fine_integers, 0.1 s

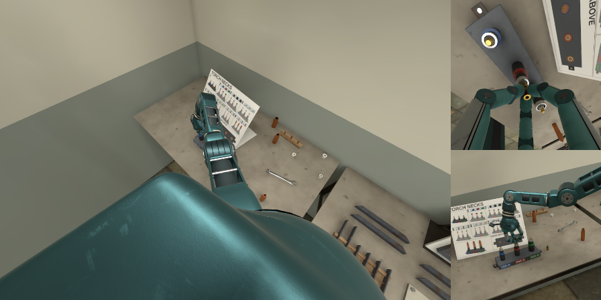R 335 498 135, 14 -20 -97, 56 -79 25, 6, tips 0 -11 152, 10 6 152, -10 6 152. Base. Camera 74 53 817, 34 40 -85, 76 -65 0
33477,49812,13482,27685,8703,1024,587,0,-1106,15181,989,571,15180,-972,561,15181,0,0,0

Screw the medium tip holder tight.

33622,49810,13464,28937,1605,245,0,0,-409,14820,77,80,14623,11,-29,14602,11,0,-5
